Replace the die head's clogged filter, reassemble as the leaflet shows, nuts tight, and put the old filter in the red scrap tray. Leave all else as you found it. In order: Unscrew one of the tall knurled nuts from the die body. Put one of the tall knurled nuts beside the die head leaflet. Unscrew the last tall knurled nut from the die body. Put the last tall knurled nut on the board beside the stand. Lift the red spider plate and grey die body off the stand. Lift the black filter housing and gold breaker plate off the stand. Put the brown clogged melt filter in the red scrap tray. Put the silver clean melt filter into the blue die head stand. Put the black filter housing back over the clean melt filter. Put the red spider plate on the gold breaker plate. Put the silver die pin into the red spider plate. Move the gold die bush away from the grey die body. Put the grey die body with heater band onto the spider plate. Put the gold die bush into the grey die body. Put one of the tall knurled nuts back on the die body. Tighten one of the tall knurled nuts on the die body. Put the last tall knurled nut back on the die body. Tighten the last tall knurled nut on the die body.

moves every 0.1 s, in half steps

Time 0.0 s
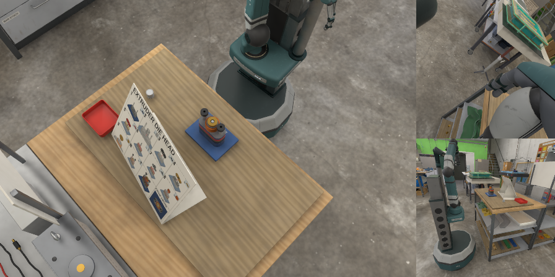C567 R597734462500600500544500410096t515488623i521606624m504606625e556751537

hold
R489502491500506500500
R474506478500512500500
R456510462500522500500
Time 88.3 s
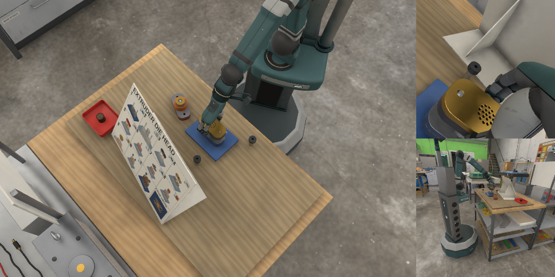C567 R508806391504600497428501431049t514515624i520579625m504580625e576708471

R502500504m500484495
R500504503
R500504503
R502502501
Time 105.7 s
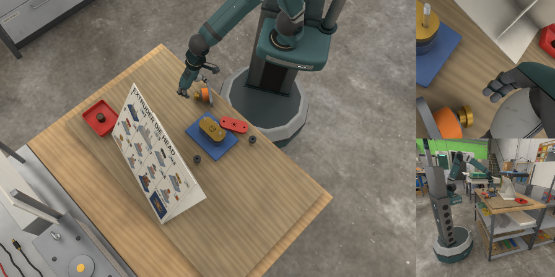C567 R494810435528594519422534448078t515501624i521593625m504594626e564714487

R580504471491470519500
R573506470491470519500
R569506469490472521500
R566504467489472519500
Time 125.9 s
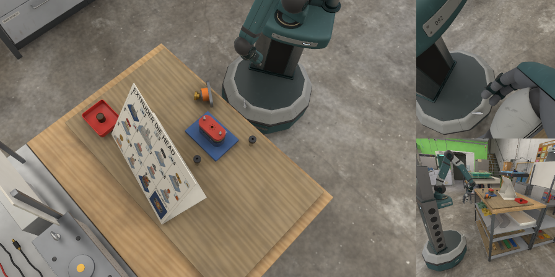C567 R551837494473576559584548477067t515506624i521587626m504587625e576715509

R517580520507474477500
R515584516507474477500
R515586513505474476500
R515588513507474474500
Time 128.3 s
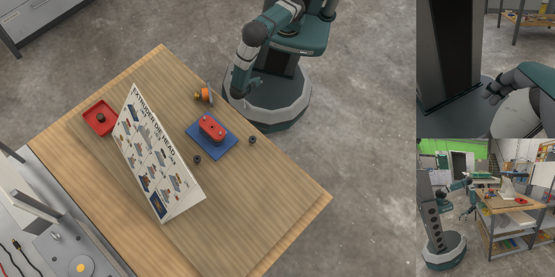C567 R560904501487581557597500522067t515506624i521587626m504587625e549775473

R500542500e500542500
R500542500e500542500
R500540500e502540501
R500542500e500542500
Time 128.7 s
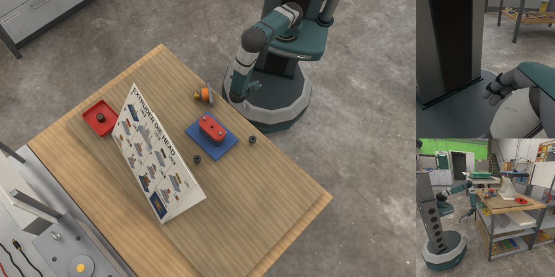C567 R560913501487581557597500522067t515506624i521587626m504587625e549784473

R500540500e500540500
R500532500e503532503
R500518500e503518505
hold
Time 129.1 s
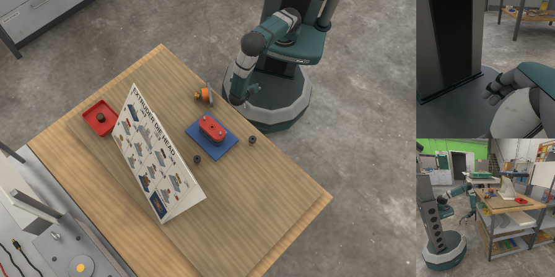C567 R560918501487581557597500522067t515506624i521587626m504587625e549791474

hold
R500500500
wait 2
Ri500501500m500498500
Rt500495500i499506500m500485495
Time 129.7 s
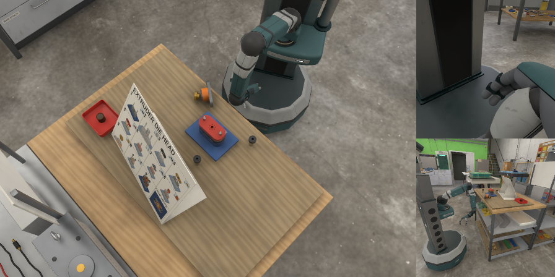C567 R560918501487581557597500522066t515506624i521588626m504586625e549791474

Rt500489500i497513500m501469480
Rt500484499i495516498m502460459
Rt500486498m502472456
Ri497505498
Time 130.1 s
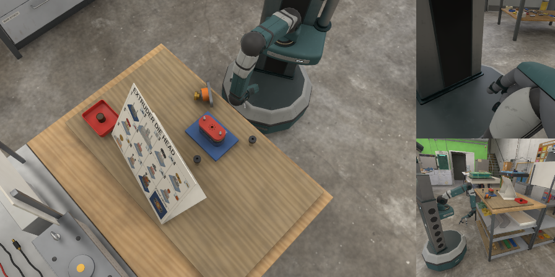C567 R560918501487581557597500522069t515490623i516603625m506545582e549791474

hold
Rt500499500m500499496
hold
R500506500t500514502i500490501m500500499
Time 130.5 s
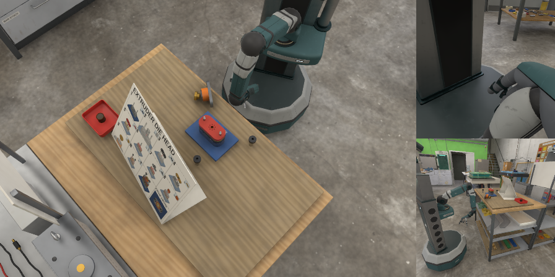C567 R560918501487581557597500522071t515488623i515604624m506543575e549791474

R503520497500498500500t500517502i500487501
R505540494500496500500t500514501i500487501
R508562494500494500500t500509500i500490500
R509578492500492500500t500509500i500489500
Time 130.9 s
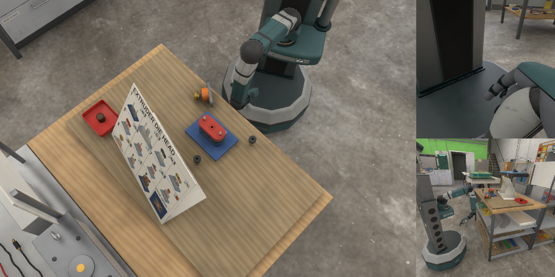C567 R561928500485581557597500525045t515505625i515587626m506544574e549799470

R511584491500492500500t500512500i500490500
R511586491497492500500t500501500i500500499
R508584491497492500500t501514498i501487498m500500498
R507576492498494499500t500501500i500496500m501500500
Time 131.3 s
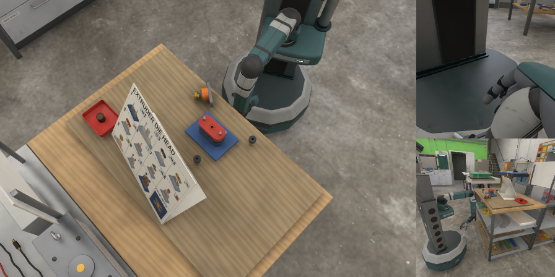C567 R563946498482581556595500531029t516516624i516577625m506544573e551816464

R505558494500494500500t500502499m500500501
R505536497t499498500m500500501
R501516498
Rt500501500
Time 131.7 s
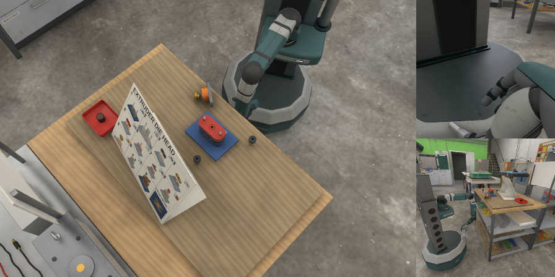C567 R564953497481581556594500533030t515516624i515577626m506544574e552825463

R500500500
hold
R499504502t500502500i500498500
R498514506498502499500t501514498i501485497m500500498
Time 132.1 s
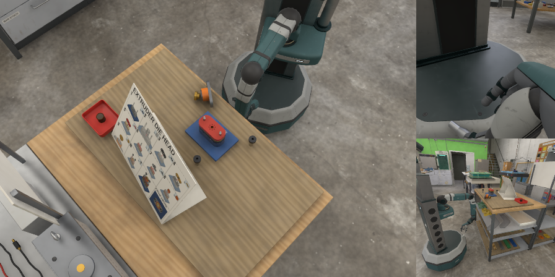C567 R564954497481581556595500533028t515517624i515576626m506544574e552825463

R497524510500504500500t500502500i500498500m500499500
R495536515499506502500t501519497i502482496m500500498
R494544516499508502500t499497501i499505501m500500501
R496544517500508500500t500496501
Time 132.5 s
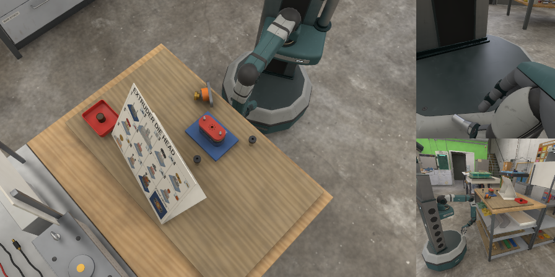C567 R563962500484581556596500528012t515527623i516566624m506543573e549832465

R497536513500506500500
R498526506
R499518502
hold
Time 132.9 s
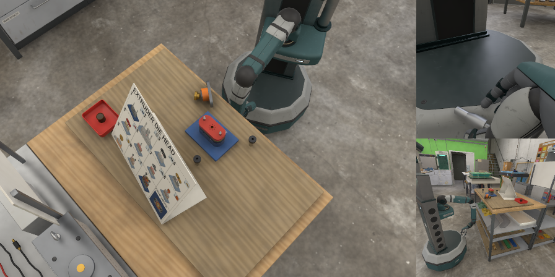C567 R562967501485581557597500526023t515520625i515573625m506543574e547838467

hold
hold
Rt500506500i500495500
hold
R500500500t500506500
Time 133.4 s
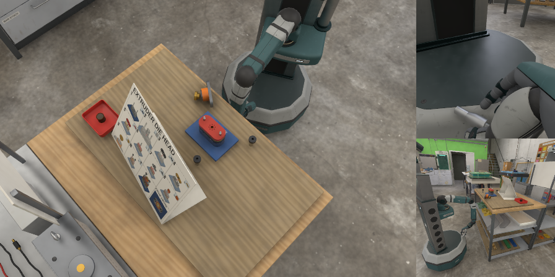C567 R562967501485581557597500526017t515524625i515570625m506543574e548838467

Rt500505500i500495500
Rt500505500i500495500
Rt500505500i500495500
Rt499505500i500495500
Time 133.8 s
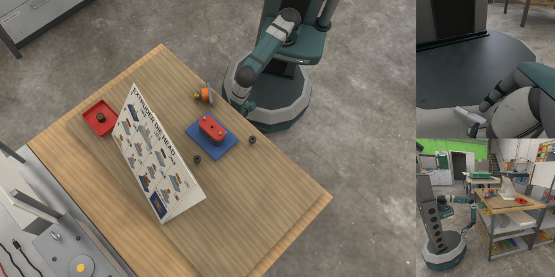C567 R562967501485581557597500526009t516529625i515564625m506543574e548838467

Rt499499500i500495500
Ri501495500
Rt500502499i500499499
Rt501507498i501496498m500500499
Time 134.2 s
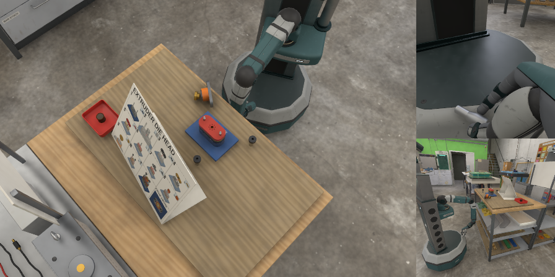C567 R562967501485581557597500526007t515529625i516560625m506543574e548838467

Rt501512497i501493497m500500497
Rt501508498i501494498
Rm500500497
Ri501493498m500500497
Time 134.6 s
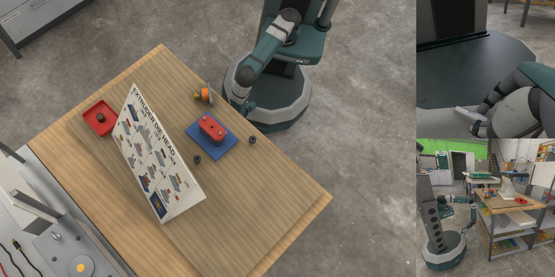C567 R562967501485581557597500526004t515533624i516560625m506544570e548838467

Rm500500497
Rm500500497
Rt500507498m500500497
R500496500i501493498m500500497
R500490500m500500497
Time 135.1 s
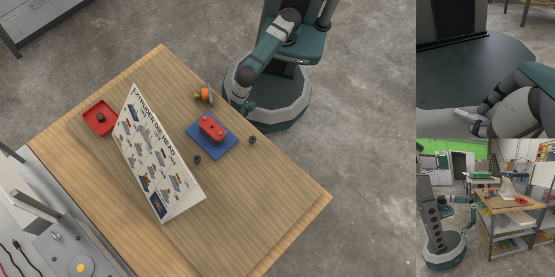C567 R562966501485581557597500526001t515534623i516557624m507544566e548838467

R500486500i501493498m500500497
R500482500t500502500i500499500m500501498
R500476500t500499501i499503501
R500476500t500500501i499502501m500500501
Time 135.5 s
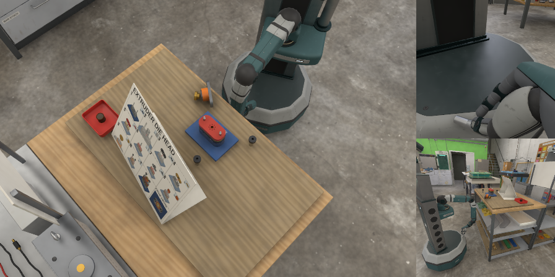C567 R562962501485581556597500526000t515538623i516555624m507545564e547834467

R500486500t500500502i499501502m500499511
Rt500502501
Rt500503501i500498501
Rt500505500i501495500
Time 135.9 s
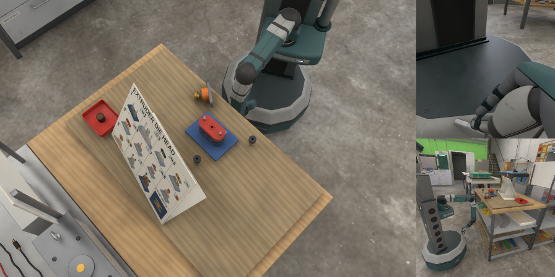C567 R563961501485581557597500526000t515540625i516555626m507543574e547832466

Rt500501500i500497500
Rt500506498i501494498m500500499
Rt501509497i502491497m500500497
Rt501504498i501496498
R500498500t500492500i499508500m499500500
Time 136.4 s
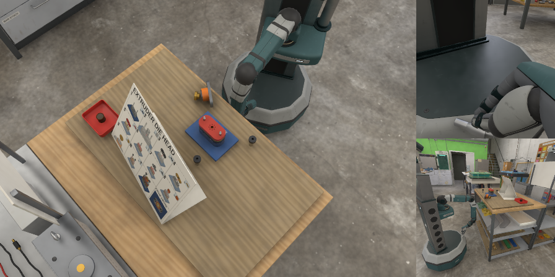C567 R563961501485581557597500526000t515541624i517553625m507544572e547832466

R500496500t500482500i498518500m500500502
Rt500481500i498519500m500500502
Rt500486500
R500502500
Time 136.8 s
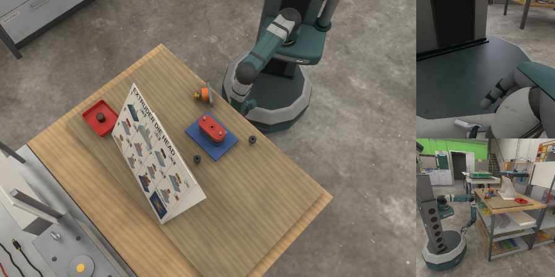C567 R563960501485581557597500526019t515523624i515571625m506544574e547832466

R500510500
R503518500
R503520500500498500500
R503520500
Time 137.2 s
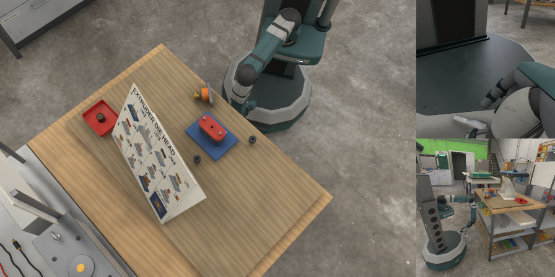C567 R563964501484581557596500527021t515521624i515572625m506544574e548835466

R501518498
R500516500
R500510500
R500504500
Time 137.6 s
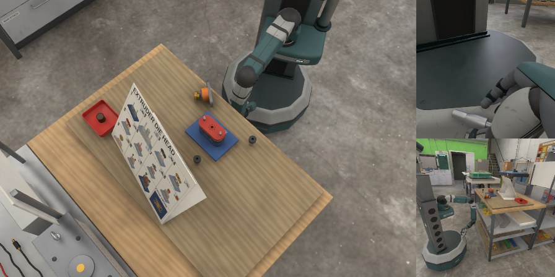C567 R563967501484581557596500527021t515521624i515572625m506544574e548838467

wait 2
Rt500504500i500497500
Rt500505500i500496500
Ri500496500
Rt500504500i500495500
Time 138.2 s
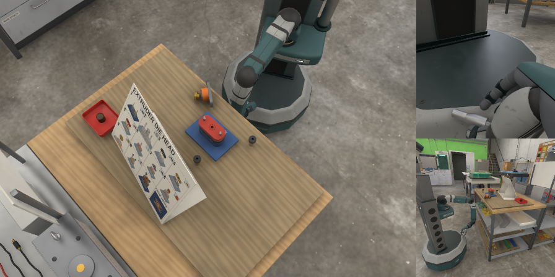C567 R563967501484581556596500527015t515526624i515569625m506544574e548838467

Rt500503500i500496500
Rt500503500i500495500
Rt500503500i500495500
Rt500503500i500495500
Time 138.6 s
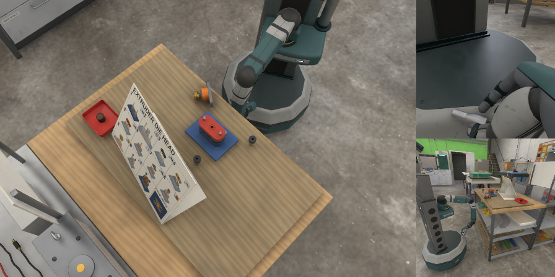C567 R563967501484581556596500527009t515529624i515563625m506544574e548838467

Rt500504500i501495500
Ri501495500
Rt500499500i501495500
hold
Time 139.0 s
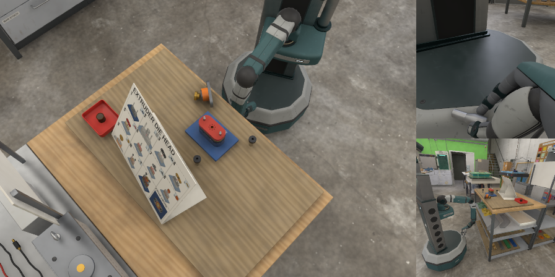C567 R563967501484581556596500527006t516530624i516558626m506544574e548838466

Rt500504499i500497499m500500499
Rm500500497
Rt500506499i500497498
Rm500500497
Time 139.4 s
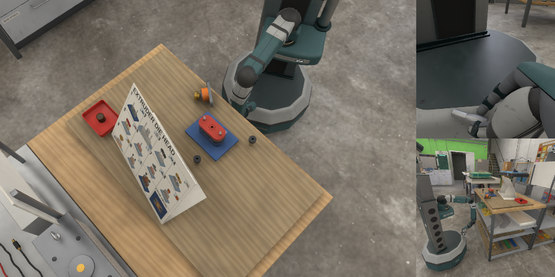C567 R563967501484581556596500527004t515531624i516558625m506544571e548838466

Rt500504499i501496499m500500497
hold
Rm500500498
hold
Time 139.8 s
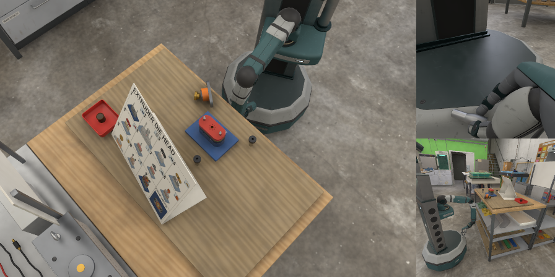C567 R563967501484581556596500527004t515532624i516557625m507544569e548838466

R500500494504500501500
R499502489507500501500
R500502484510500501500
R500502484511500502500
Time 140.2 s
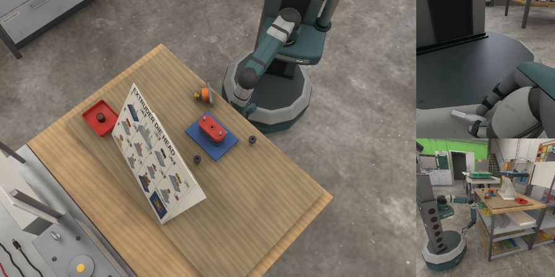C567 R563967499484578561596499527004t516532624i516557625m507544568e550840466

R500502482510500503500t500505499i500496498m500500499
R500502482510500503500
R499502483510502503500m500500498
R499502483510502503500i501495499
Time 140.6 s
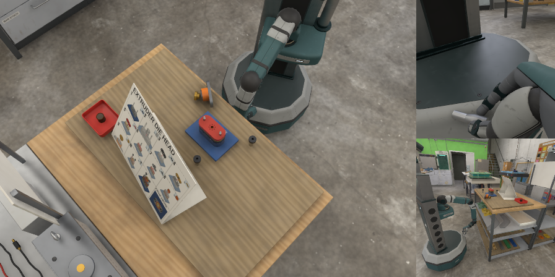C567 R563967495482572567597500526003t516533624i516557625m507544567e553844464

R499502483510500503500
R499502483510500503500m500500499
R499502483510500503500t500506498i501494498m500501498
R500502484510500503500
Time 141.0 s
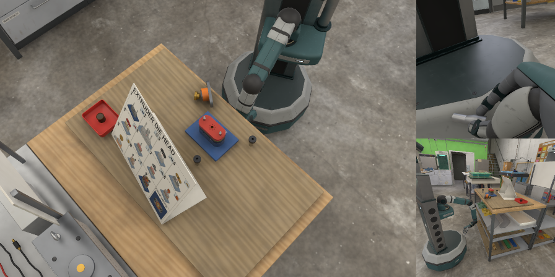C567 R563967492481566572597500525003t516533624i517556625m507544565e556849464

R500502484509500502500
R500502487509500502500
R499502492
hold
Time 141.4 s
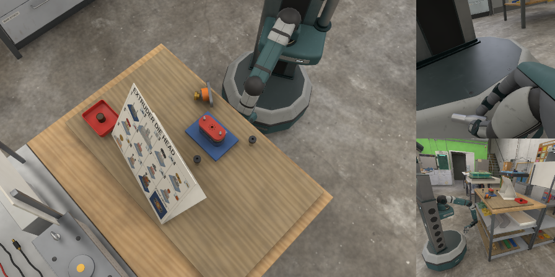C567 R563967490480563575597500525003t516533624i517556625m507545565e559852464

hold
R498502499
R498502496
hold
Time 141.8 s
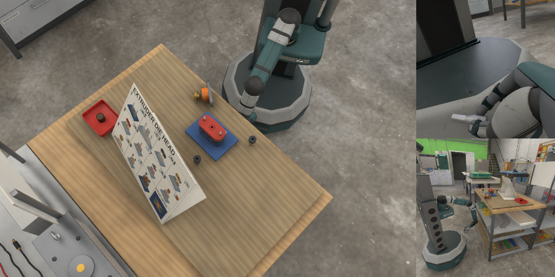C567 R563967489480563575597500525003t516533624i517556625m507545565e559853464

R498502496
hold
hold
hold
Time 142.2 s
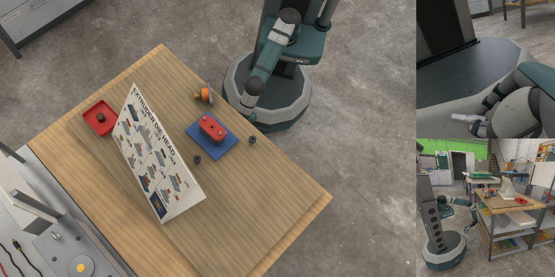C567 R562967489480563575597500525003t516533624i517556625m507545565e559853464

Rt500503499i500498499
Rt500501500i500500501
Rt500498500i500502500
Rt500495500i500504500
